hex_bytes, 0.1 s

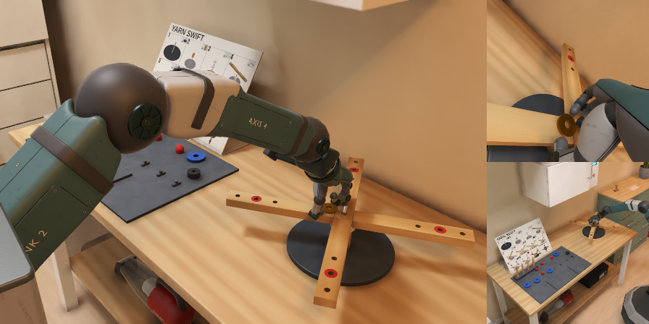R 179 569 804, 0 100 0, 73 0 68, 26, tips 16 18 106, 16 75 107, 6 44 74. Base. Camera 655, 1 49 87, 100 -1 0

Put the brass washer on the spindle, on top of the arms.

800800800800800800CBB800800800800800800800800800800800800
